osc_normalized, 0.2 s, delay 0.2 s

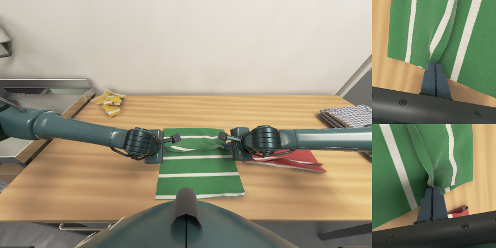R 441 -175 845, 52 16 -84, 85 0 53, 1. L 430 93 843, 51 -15 -85, -86 -1 -51, 1. Base. Head 0 43. Camera 112 0 1282, 73 0 -68, 0 -100 0

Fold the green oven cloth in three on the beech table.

[-0.026, -0.006, 0.015, 0.000, 0.000, 0.000, 0.66, -0.024, 0.004, 0.018, 0.000, 0.000, 0.000, 0.67, 0.000, 0.000, 0.000, 0.000, 0.000]
